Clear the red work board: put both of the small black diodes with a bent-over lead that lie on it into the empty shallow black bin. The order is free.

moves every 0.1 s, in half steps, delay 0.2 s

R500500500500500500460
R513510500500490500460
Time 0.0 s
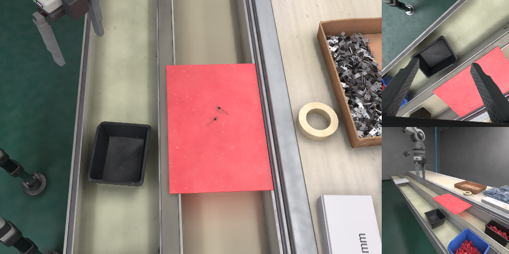C562 R455649371500600500567500574080e381543360

R533524498500476500460
R554538498500466500462
R564546498500462500500
R567548498500462500500
R568550497500462500500
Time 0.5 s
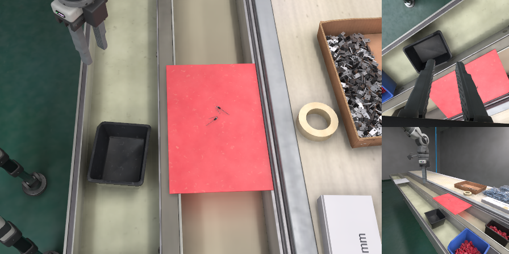C562 R464655371500600500550500586022e391548362

R570550495502462499500
R570550495502462499500
R570550498499462498500
R570550498499460498500
R570550498502462499500
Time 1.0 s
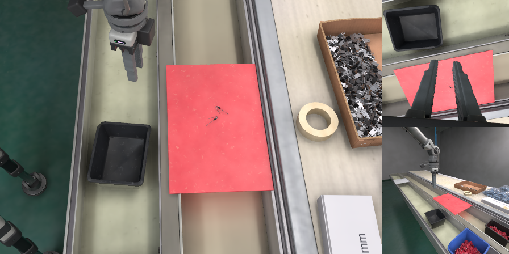C562 R482668370499600500519500598022e409560362

R570550495502462499500
R570550498500462497500
R570550498499462498500
R570552495500462500500
R568552497502462499500
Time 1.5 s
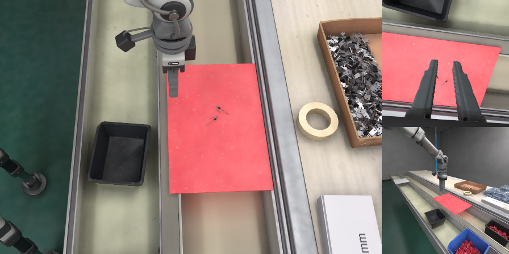C562 R499681369500600500484500599022e425577360

R566554497502462499500
R562558499500462497500
R554562498499462498500
R546562498499462498500
R528554499502468499500
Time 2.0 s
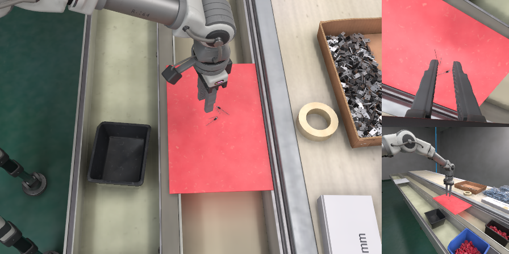C562 R515695369499600500452500588022e436602358

R514540501502476499500
R506520500502486499500
R503508500499494498500
hold
R498500501500500500500
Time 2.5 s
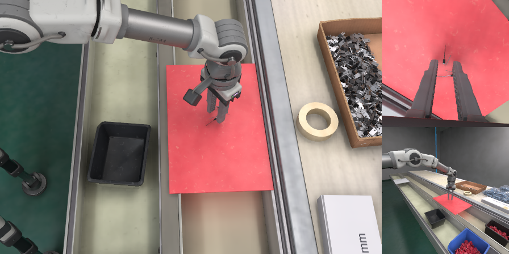C562 R519704368500600500437500577022e439613357

hold
R500502500
R500510500
R499516498
R499516498
hold
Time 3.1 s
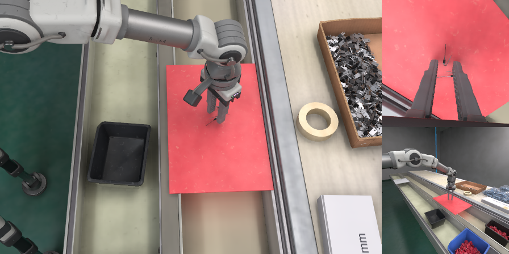C562 R519705369500600500437500577022e439614357

R502504499
hold
hold
hold
R500500500500500500484
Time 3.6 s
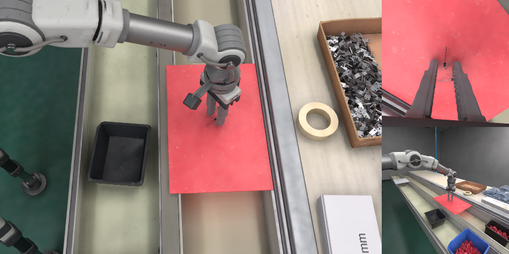C562 R519707368500600500437500577022e439615357

hold
hold
hold
R498500501500500500497
hold
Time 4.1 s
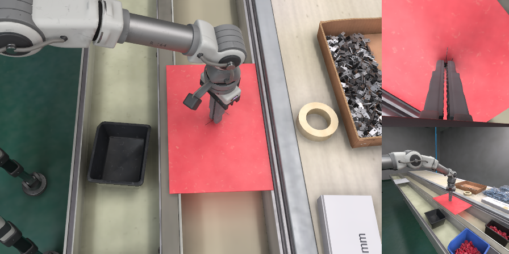C562 R519707368500600500437500577004e439615357

R500498500
R500486500500500500509
R500474500
R500462500
R500462500
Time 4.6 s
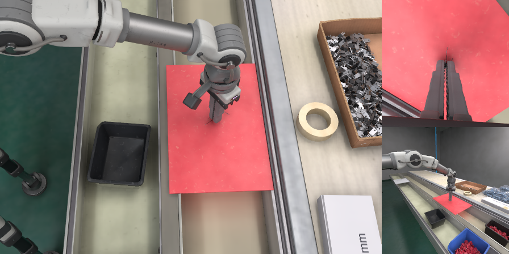C562 R519705368500600500437500577003e439613357

R500476500
R500492500
hold
hold
R480500489500510500500
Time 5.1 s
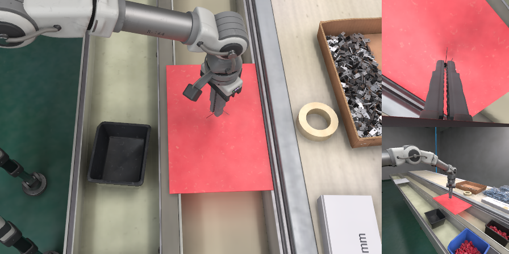C562 R519699368500600500437500577003e439610357

R452498475500518500500
R428494462500524500500
R415494457500524500500
R410494453500524500500
R409494452498524501500e458418488
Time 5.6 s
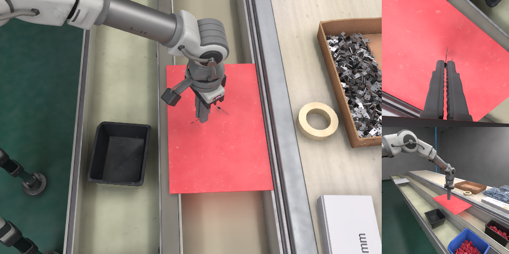C562 R507699362501600500449500586003e433592353

R409496452500524503500e460430490
R407496453500524503500
R408500455501524502500
R411510455501524502500
R420534458498524501500
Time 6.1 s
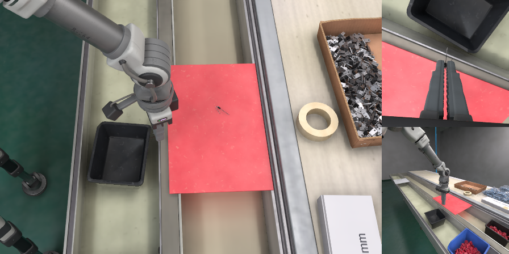C562 R484697350501600500468500595003e423573350

R436556465498524501500
R459580480498524501500
R481592490500524500500
R496588498500516500500
R500572500500508500500
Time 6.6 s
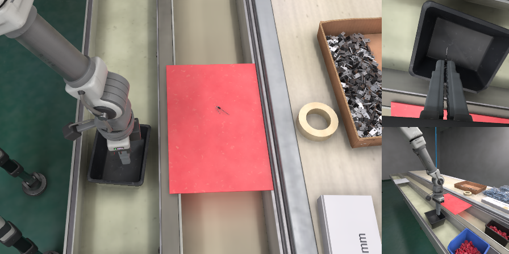C562 R470713343500600500489500599003e425576347

R500548500
R500530500
R500512500
hold
hold
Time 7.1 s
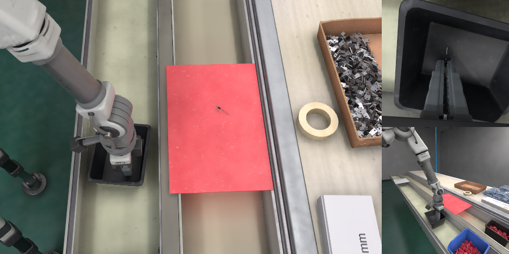C562 R470725343500600500493500600003e430585347

R500500500500500500514
R500500500500500500510
hold
hold
R500498500500500500508
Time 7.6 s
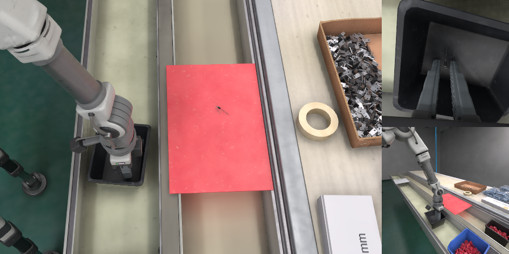C562 R470725343500600500493500600013e430585347

R500480500
R500456500500502500500
R501426502500512500500
R503410503500520500500
R515404508500526500500
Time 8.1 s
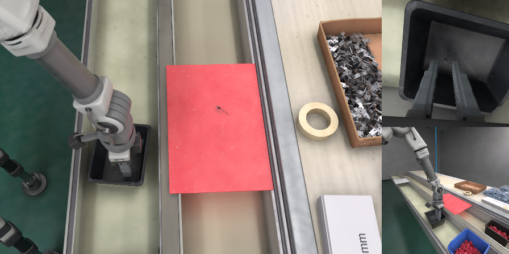C562 R470716343500600500496500600021e427579348

R531412518500526500500
R553434534501526502500
R570456545500526500500
R581478552500528500500
R585490553500528500500
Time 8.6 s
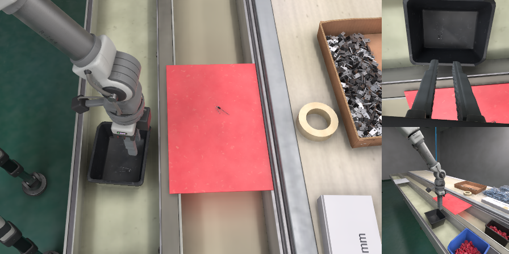C562 R479697349500600500518500598021e421571354

R587496555500526500500
R585498553500526500500
R587500555500526500500
R588500554500526500500
R587506555502526499500
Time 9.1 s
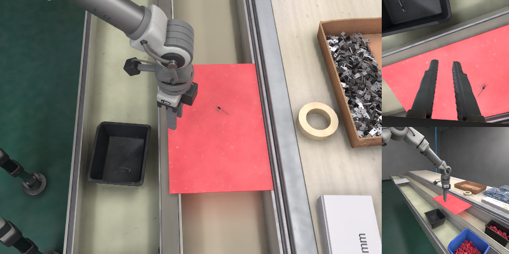C562 R501695363499600500541500591021e429586363

R584512552500526497500
R571528542500526497500
R553538534500524497500
R530538519502516499500
R512528508
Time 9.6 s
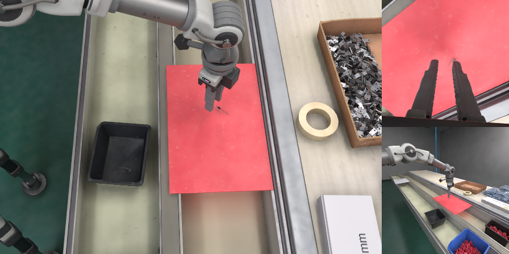C562 R520700374499600500561501579021e438615366

R506514500
hold
hold
R500500500
hold
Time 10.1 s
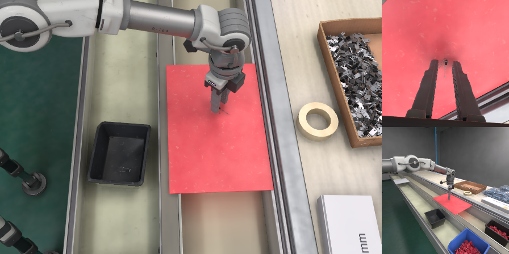C562 R521704375500600500563500578021e439622365

hold
R500508500
R500516500
R500516500
R500508500
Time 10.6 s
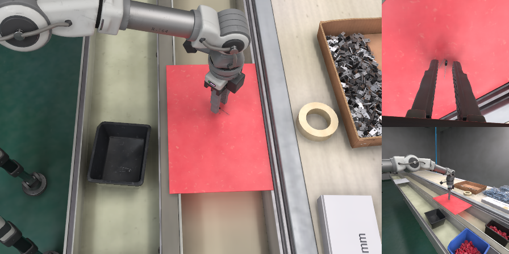C562 R521706375500600500563500578021e439622365

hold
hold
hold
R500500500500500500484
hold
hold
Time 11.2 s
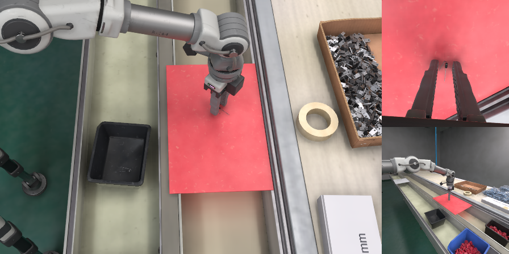C562 R521707375500600500563500578021e439623365

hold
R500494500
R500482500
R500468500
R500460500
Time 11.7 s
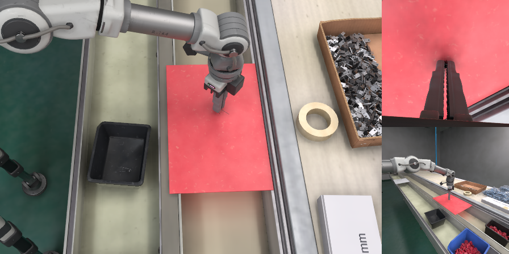C562 R521705375500600500563500578003e439622365

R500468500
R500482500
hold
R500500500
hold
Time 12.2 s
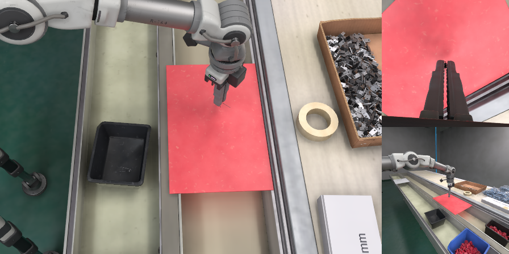C562 R521699375500600500563500578004e438618365

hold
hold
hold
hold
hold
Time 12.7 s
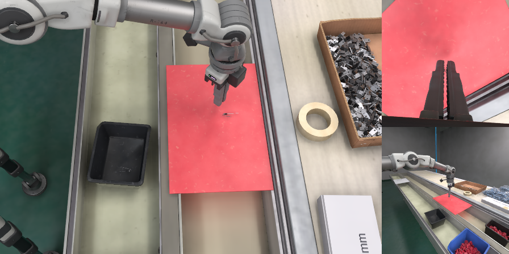C562 R521699375500600500563500578001e438618365

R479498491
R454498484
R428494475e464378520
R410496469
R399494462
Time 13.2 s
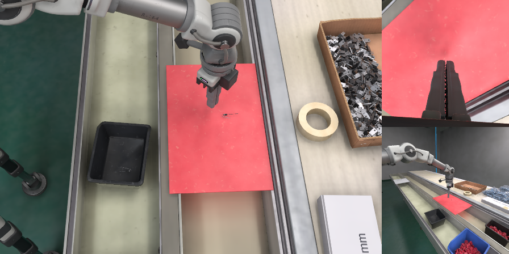C562 R514699373500600501563499578001e435602367

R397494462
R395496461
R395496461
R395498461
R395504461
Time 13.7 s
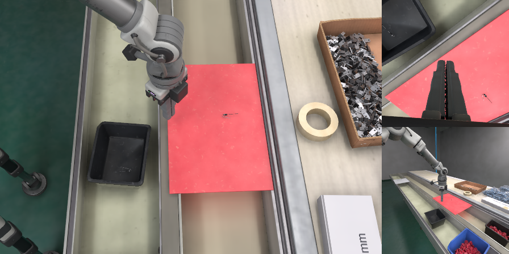C562 R488698363501600501563499578001e423578366

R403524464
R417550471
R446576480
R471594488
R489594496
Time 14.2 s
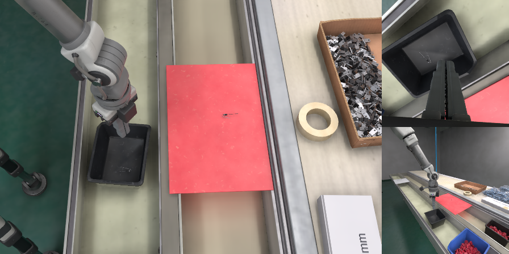C562 R466706355500600500563499578001e420571361

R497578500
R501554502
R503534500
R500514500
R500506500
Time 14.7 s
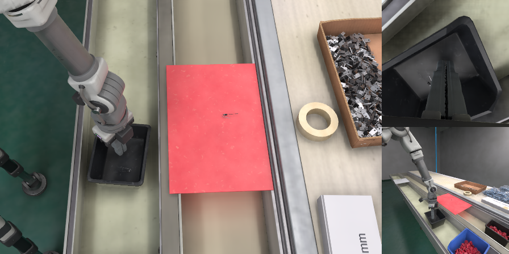C562 R465724355500600500563500578001e428583360

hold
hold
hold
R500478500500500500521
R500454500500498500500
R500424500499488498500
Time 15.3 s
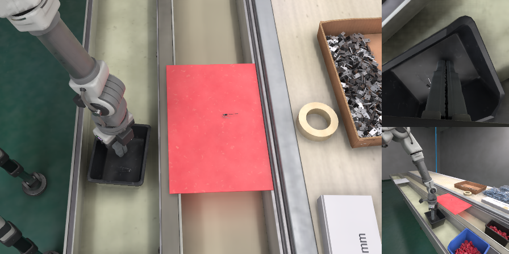C562 R465722355500600500563500578013e428583360

R501408502499478498500
R520402504499474498500
R538410510498472501500
R564434516498470501500
R585458522499470498500
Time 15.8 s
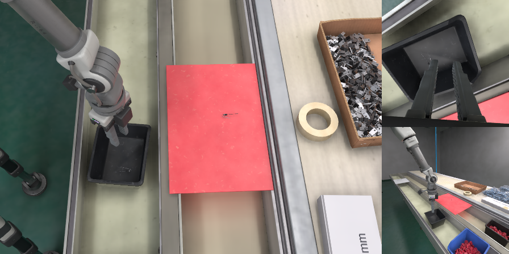C562 R469702356501600500549500587022e418569360

R597480525499472498500
R600490528499472498500
R599498526500472497500e542560509
R602498526500472497500
R601498529500472497500
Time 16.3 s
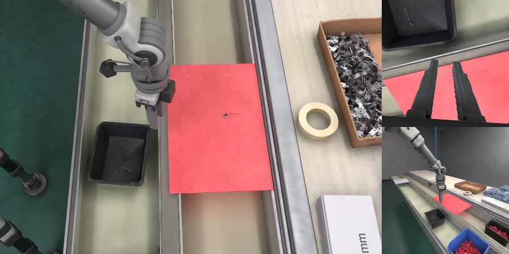C562 R492696362502600499525500597022e425578362

R602498526500472497500
R599506526500472497500
R593512523500474497500
R579524522500474497500
R564536516502472496500
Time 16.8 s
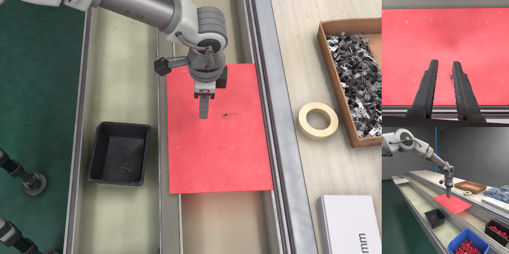C562 R517696368503600500501500600022e436601361

R539538511502480496500
R518530503
R507516502
R503506500
R501500502500500500500
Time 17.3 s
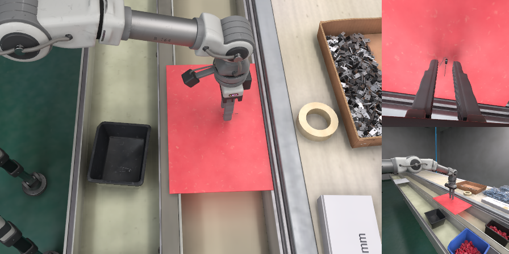C562 R525704370504600501487500599022e440623360

hold
hold
hold
R500508500
R500516500
R500516500
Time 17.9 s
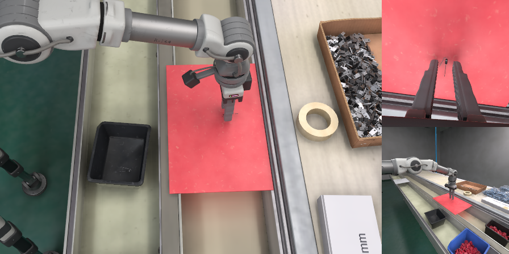C562 R526704371504600501487500599022e440624360

R500508500
R500502500
R500502500
hold
hold
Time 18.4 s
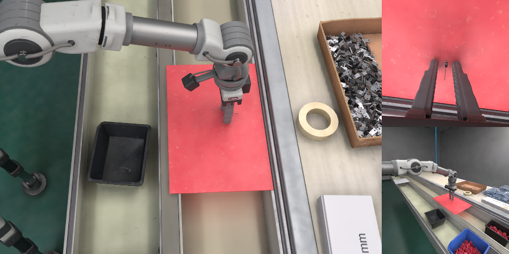C562 R525707371504600501487500599022e440625360

hold
R500500500500500500484
hold
hold
hold
R500494500
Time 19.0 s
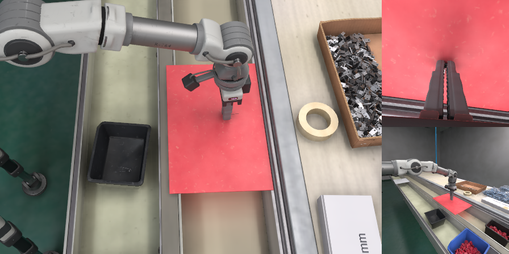C562 R525707371504600501487500599004e440625360

R500482500
R500468500
R500460500
R500468500
R500482500
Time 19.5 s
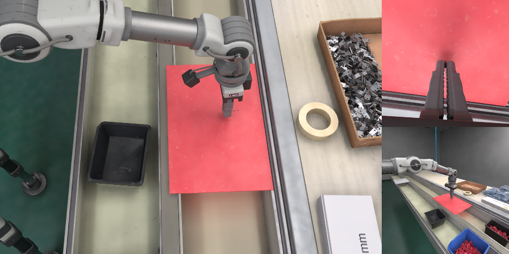C562 R525702370504600501487500599004e440621360

hold
hold
R481498493
R458498488
R433494481498500501500
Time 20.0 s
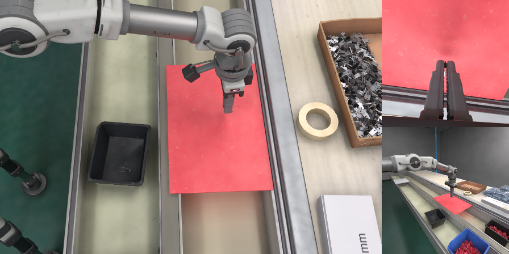C562 R524700370504600501487500599004e439616360

R417496477500500503500
R403494470
R393494468500500503500
R386496466
R385496467
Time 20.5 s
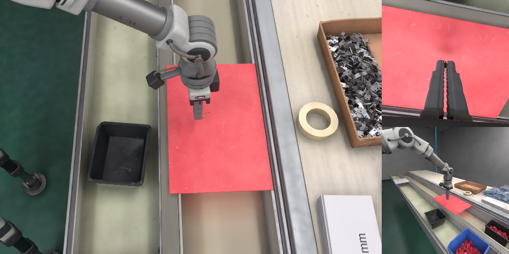C562 R503698364504600501487500599004e430587359

R385498467500500503500
R386502469500500506500
R392514469
R402538471
R424566479500500503500
